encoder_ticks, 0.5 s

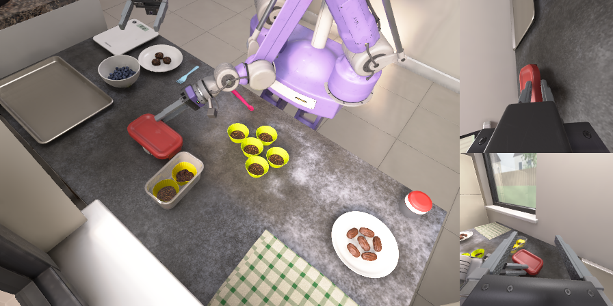R joints 45 3 132 90 80 89, 407 -291 1053, 81 58 -12, 57 -82 -6, 80. L joints -38 36 156 -25 24 -53, 462 -191 811, 76 -43 -49, -53 1 -84, 19. Torso joints 276. Camera 809 326 1480, -48 -34 -81, -65 76 7
2557,2086,3545,3071,2959,3058,80,1617,2459,3819,1766,2322,1448,19,276

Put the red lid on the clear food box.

2557,2086,3545,3071,2959,3058,80,1613,2399,3756,1691,2339,1536,0,276
